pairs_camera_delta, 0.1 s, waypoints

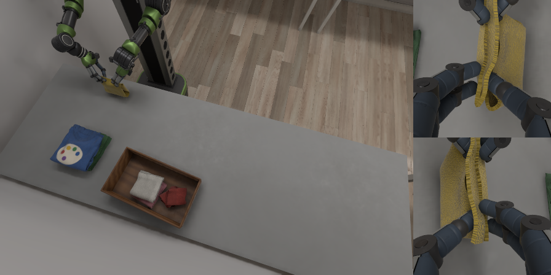R -594 -337 1106, 39 76 52, -25 63 -74, 1, tips 0 -10 147, 12 5 148, -12 10 147. L -511 -314 1098, -62 48 62, 24 -63 74, 3, tips 0 10 147, 12 -9 148, -12 -10 147. Base. Camera 1835, 1 -34 -94

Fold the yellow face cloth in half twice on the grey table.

R: position x=+1 y=-10 z=-15 rotation rx=-2.7 ry=-0.8 rz=+0.3 grip=-1 thumb thumb_x=+0 thumb_y=+15 thumb_z=-7 index index_x=+0 index_y=-11 index_z=-5 middle middle_x=+0 middle_y=-9 middle_z=-3 | L: position x=+2 y=-10 z=-14 rotation rx=-2.7 ry=-1.0 rz=+0.3 grip=-3 thumb thumb_x=+0 thumb_y=-15 thumb_z=-7 index index_x=+0 index_y=+13 index_z=-6 middle middle_x=+0 middle_y=+10 middle_z=-3 | base forward=+0 left=+0 turn_left=+0.0
